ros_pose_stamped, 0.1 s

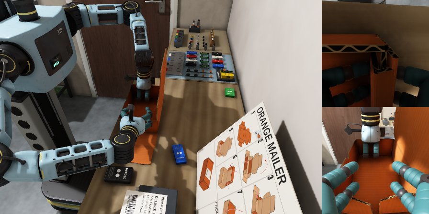R 447 -121 92, -2 97 -26, 100 2 0, 49, tips 18 -33 131, 19 33 131, -19 33 131, -19 -34 131. L 426 89 -4, -2 5 -100, -2 100 5, 8, tips 19 11 107, 19 -13 106, -19 -15 106, -19 11 106. Base. Camera 613 -686 634, -11 74 -66, 99 14 0
right_pose: {position: {x: 0.4471, y: -0.1206, z: 0.0920}, orientation: {x: -0.556, y: -0.566, z: -0.425, w: 0.435}}
right_gripper: {position: 0.0490}
right_thumb: {thumb_x: 0.0183, thumb_y: -0.0326, thumb_z: 0.1308}
right_index: {index_x: 0.0186, index_y: 0.0327, index_z: 0.1312}
right_middle: {middle_x: -0.0186, middle_y: 0.0327, middle_z: 0.1307}
right_ring: {ring_x: -0.0186, ring_y: -0.0339, ring_z: 0.1307}
left_pose: {position: {x: 0.4263, y: 0.0894, z: -0.0040}, orientation: {x: 0.012, y: -1.000, z: -0.026, w: 0.009}}
left_gripper: {position: 0.0079}
left_thumb: {thumb_x: 0.0187, thumb_y: 0.0109, thumb_z: 0.1071}
left_index: {index_x: 0.0186, index_y: -0.0132, index_z: 0.1063}
left_middle: {middle_x: -0.0186, middle_y: -0.0153, middle_z: 0.1059}
left_ring: {ring_x: -0.0186, ring_y: 0.0106, ring_z: 0.1064}
base: {forward: 0.0000, left: 0.0000, turn_left: 0.000}

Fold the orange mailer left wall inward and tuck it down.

right_pose: {position: {x: 0.4474, y: -0.1189, z: 0.0864}, orientation: {x: -0.556, y: -0.566, z: -0.425, w: 0.436}}
right_gripper: {position: 0.0493}
right_thumb: {thumb_x: 0.0183, thumb_y: -0.0327, thumb_z: 0.1309}
right_index: {index_x: 0.0186, index_y: 0.0330, index_z: 0.1312}
right_middle: {middle_x: -0.0186, middle_y: 0.0318, middle_z: 0.1307}
right_ring: {ring_x: -0.0186, ring_y: -0.0326, ring_z: 0.1306}
left_pose: {position: {x: 0.4272, y: 0.0889, z: -0.0056}, orientation: {x: 0.012, y: -1.000, z: -0.025, w: 0.012}}
left_gripper: {position: 0.0000}
left_thumb: {thumb_x: 0.0187, thumb_y: 0.0038, thumb_z: 0.1021}
left_index: {index_x: 0.0186, index_y: -0.0040, index_z: 0.0992}
left_middle: {middle_x: -0.0186, middle_y: -0.0067, middle_z: 0.0998}
left_ring: {ring_x: -0.0186, ring_y: -0.0005, ring_z: 0.0983}
base: {forward: 0.0002, left: -0.0001, turn_left: 0.000}
